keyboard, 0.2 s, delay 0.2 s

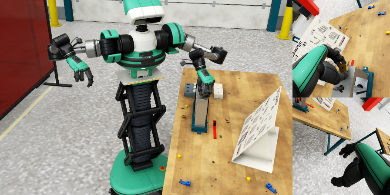R -310 661 1350, -2 100 1, 84 2 -54, 68, tips 15 5 124, 24 88 125, 6 88 125, -9 40 66, -21 39 59. L 309 784 1447, -1 100 0, -50 0 86, 18, tips 15 -28 125, 24 -61 126, 6 -62 125, -10 -43 56, -22 -42 51. Base. Camera 1012, 0 49 87, 100 0 0

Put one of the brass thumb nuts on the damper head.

R> x1 L> x15
